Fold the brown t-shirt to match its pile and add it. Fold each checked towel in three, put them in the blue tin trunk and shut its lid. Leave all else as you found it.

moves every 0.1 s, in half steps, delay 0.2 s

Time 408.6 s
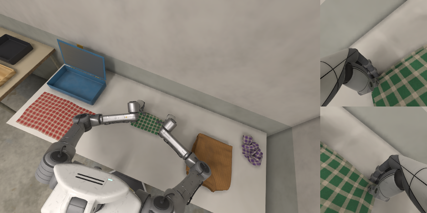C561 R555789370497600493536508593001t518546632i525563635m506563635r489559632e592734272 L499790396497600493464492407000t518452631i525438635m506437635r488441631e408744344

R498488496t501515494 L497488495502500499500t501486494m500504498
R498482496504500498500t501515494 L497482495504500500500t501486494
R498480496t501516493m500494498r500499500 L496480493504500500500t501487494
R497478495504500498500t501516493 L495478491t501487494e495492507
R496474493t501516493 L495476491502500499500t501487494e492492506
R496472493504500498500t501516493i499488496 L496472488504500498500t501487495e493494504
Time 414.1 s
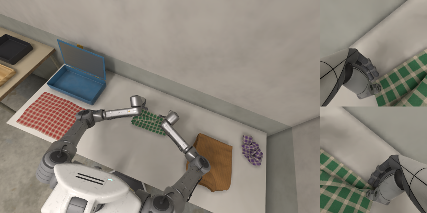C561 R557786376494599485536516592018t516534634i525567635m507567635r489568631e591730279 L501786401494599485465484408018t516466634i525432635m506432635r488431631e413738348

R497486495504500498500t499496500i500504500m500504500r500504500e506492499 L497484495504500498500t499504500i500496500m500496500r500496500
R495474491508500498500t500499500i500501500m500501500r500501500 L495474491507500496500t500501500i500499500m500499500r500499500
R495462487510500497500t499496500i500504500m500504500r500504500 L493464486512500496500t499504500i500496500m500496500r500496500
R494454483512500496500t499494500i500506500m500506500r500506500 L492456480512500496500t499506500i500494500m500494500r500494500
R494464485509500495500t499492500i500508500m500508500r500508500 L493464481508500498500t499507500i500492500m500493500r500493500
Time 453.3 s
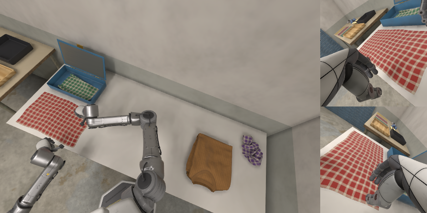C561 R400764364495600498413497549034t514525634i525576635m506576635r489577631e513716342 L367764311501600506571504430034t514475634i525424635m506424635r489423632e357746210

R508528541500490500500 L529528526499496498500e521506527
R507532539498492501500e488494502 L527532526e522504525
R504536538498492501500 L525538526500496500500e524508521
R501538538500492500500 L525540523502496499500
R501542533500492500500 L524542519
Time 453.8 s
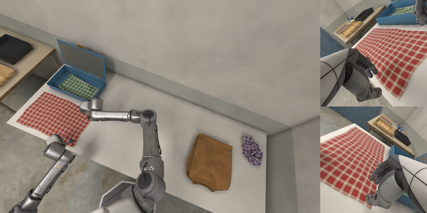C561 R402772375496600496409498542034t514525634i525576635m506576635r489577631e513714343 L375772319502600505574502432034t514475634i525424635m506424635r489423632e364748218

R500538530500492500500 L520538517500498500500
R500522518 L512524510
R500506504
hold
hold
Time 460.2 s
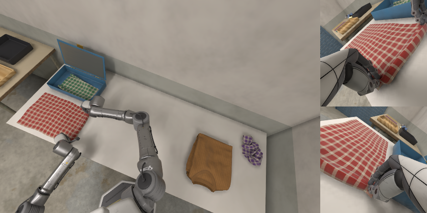C561 R398785384496600496407498536000t518547631i524561635m506559634r489558631e503718341 L376785325502600505575502434000t518455632i526441635m506441634r489445632e370751221

Rt500511496 L495484498t501487495
Rt500511496m500497499 Lt501487495
Rt500511496i499490497r500499500 Lt501487495
Rt500511496m500496499 Lt501487495m500505499
Rt500511495i499489496 Lt501487495
Rt501512495m499495498r500499500 Lt501486495r500501500
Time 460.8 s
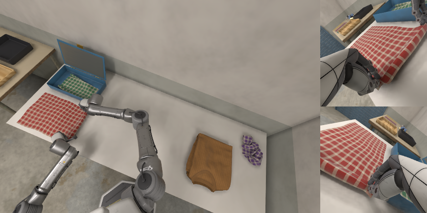C561 R397781385496600496407498536000t518548632i524561635m507560634r489557631e501715341 L374780326502600505575502434000t518455632i526441635m506441634r489445632e368749222

Rt501513495 Lt501486495i497511496
Rt501513495 Lt501486495
Rt501513495 Lt501486495i497512496m500505498r500501500
Rt501513495r500499500 Lt501485494
Rt501513495 Lt501485494
Rt501513495i498489496 Lt501484494i498513495m500505498r500501499
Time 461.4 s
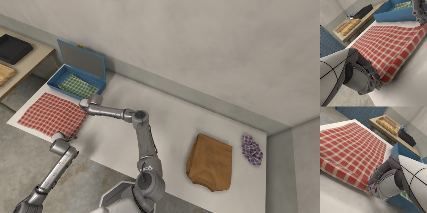C561 R397781385496600496407498536000t518548632i525560635m506559634r489556631e501715341 L374780326502600505575502434000t518455633i525441636m506442635r489446632e368749222

R501494497t501513495 L501496497t501484494
R499474498t501513495e494484505 L497476499502500499500t501484494r500501500e490488507
R497450499499500503500t501513494m500495498e498472510 L493450499503500501500t501484493m500506497e483480511
R496434500500502504500t501513494 L491434500505500502500t501484493e483478511
R499432498498502505500t501513494 L491432500505500502500t501484493e484478513
R499432498498502505500t501513494 L493434499505502502500t501484493
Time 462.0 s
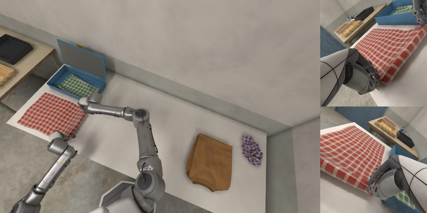C561 R396774385495600495407497536000t518548632i525560635m506559634r489555631e502712343 L373774326501600507575503434000t518455633i525441636m507442635r489447632e366747223

R499432498t501513494 L493432499t501484494
R498434496499502503500t501513494 L494434497504502500500t501484494
R500432496498502505500t501514495 L495434496504502500500t501484494
R500434496498504505500t501514495 L495434496504502500500t501484494
R500434496498504505500t501514495 L496434497503502501500t501484493e485472515
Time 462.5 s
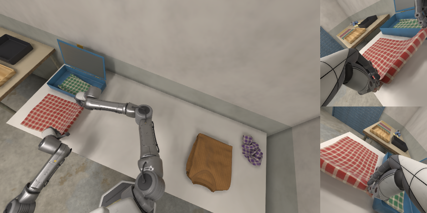C561 R395757385491599495408494538000t518547632i525560635m506558634r489555631e506705345 L371757326501599511574507433000t518455633i525441636m507442635r489447632e363742225

R503434494497504504500t501514494i498488496r500499500 L498434496504504500500t501484493e482470514
R506434490497504504500t501514494m500495498 L499434494504504500500t501484493i497513495e486472512
R510434488497506504500t501514494 L500434491504504498500t501484494e488476511
R514432484498508505500t501514494m500494498r500499500 L502434490504506498500t501484494e488474511
R520434478498510505500t501514494 L502434490504508500500t501483494e485474510
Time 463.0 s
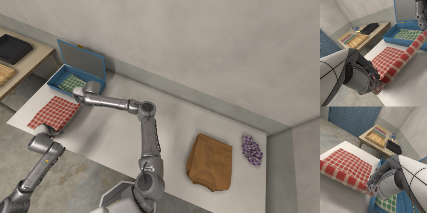C561 R396741384487599493409491541000t518548633i526559636m506558635r489554631e509698347 L370741326501599515572509432000t518455633i525441636m507442635r489447632e359736228

R525432478497512504500t501514494 L501432488504508500500t501483494r500501500
R528434476497514504500t501515494 L500434487505508497500t501483494
R528434472497514504500t501515494 L501434488505508497500t501483493i497514495
R528436472497512504500t501515494e526470502 L501438488504508498500t501483493m499507497
R530438471496512502500t501515494 L500438487504508498500t501483493
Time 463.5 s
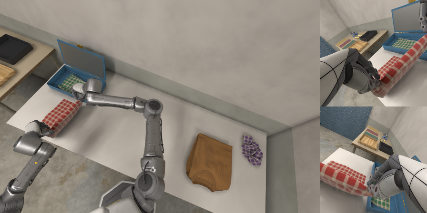C561 R402722379481598493415487552000t518548633i526558635m506558635r489553631e518692349 L371722324504598519568512427000t518455634i525441636m507442635r489448632e355729231

R530440471496512502500t501515493i497489495r500499500 L502438486504508498500t502483493
R528442472496512502500t501515493 L502440486504510500500t502482493i497514494e476462501
R526442473497512504500t501515493 L503442487504510498500t502482493e465448493
R526444471499512503500t501515494 L502444486504508498500t502482493e462442488
R525444469498510501500t501515494 L503444485504508498500t502482493e467444488
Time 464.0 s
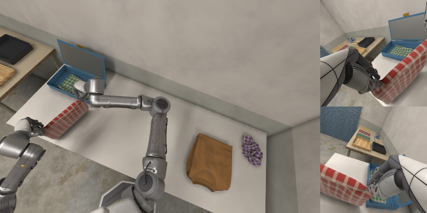C561 R409707372477597493423486562000t518548633i525558635m506558635r489552631e526684349 L371706321506597522561514422000t518455634i525441636m506443635r489448632e352721233

R525446469496510502500t501515494 L505446484503508496500t502482493e469444487
R526448468496510502500t501515494 L507448483503508496500t502482493e470442486
R526448468498510501500t501515494 L507448483501508497500t502483493e471440483
R528450467498510501500t501515494 L509450482501508497500t502483493e472438481
R527450466498510501500t501515494 L510450481503508496500t502483493e483450489
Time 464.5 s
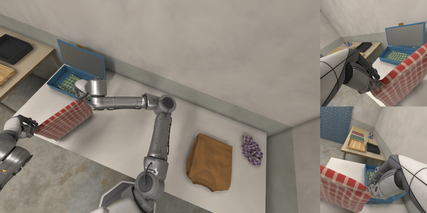C561 R416692365474596494430485569000t518548633i525558635m506558635r489552631e532677348 L373693318510597524556514418000t518455634i525441636m506443635r489448632e343706230

R528450463498510501500t501514494m500494497 L510450481503508496500t502482493e486456489
R528452463498510501500t501514493 L512452480501508497500t502482493e483448484
R528454463496510502500t501514493 L512454480501508497500t502483493e486454487
R528452463498510501500t501514493 L512452480501508497500t502483493
R530456462497510499500t501514494 L514454479501508497500t502483493
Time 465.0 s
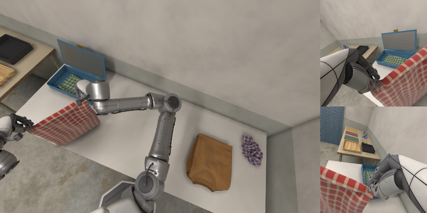C561 R423680356472596495437485576000t518548633i525557635m506558635r489552631e537670347 L376680314514596524550514415000t518455634i525441636m506443635r489448632e337691225

R530458462497510499500t501514494 L514458479501508497500t502482493e495470494
R521472471t501515494 L511472486501506497500t502482493e494470492
R509486486500502500500t501515494e499490498 Lt502483493
Rt501515494 Lt502483493
Rt501514494 L499498498t502483493
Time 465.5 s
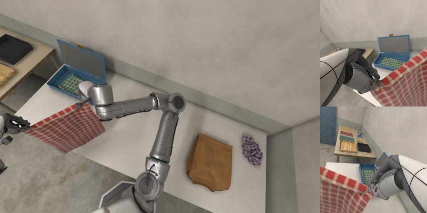C561 R430671348471596496443486581000t518548632i525557634m506557635r489552631e540663345 L379671310517596523545513412000t518455634i525441636m506443635r489448632e335682224

Rt501514494 Lt502483493
Rt501514494 Lt502483493
Rt501514494 L502496495t502483493
R502496495t501514494 L502496495t502483493
Rt501514494 Lt502483493
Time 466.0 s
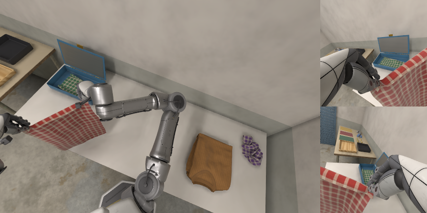C561 R430671348471596496443486581000t518548633i525557635m506558635r489552631e541662345 L379671310518596523545513412000t518455634i524441636m506443635r489448632e335681223

Rt501514494 Lt502483493
Rt501514494 Lt502483493
Rt501514494 Lt502483493
Rt501514494 Lt502483493
Rt501514494 Lt502483493 B501502496
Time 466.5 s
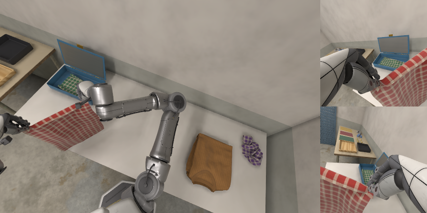C561 R430670348471596496443486581000t518548633i525557635m506557635r489552631e541662345 L379670310518596523545513412000t518455634i524441636m506443635r489448632e335681223

Rt501514494 Lt502483493 B503505489
Rt501514494 Lt502483493 B506509479
Rt501514494 Lt502483493 B509512469
Rt501514494 Lt502483493 B512516459
Rt501514494 Lt502482493 B514519451
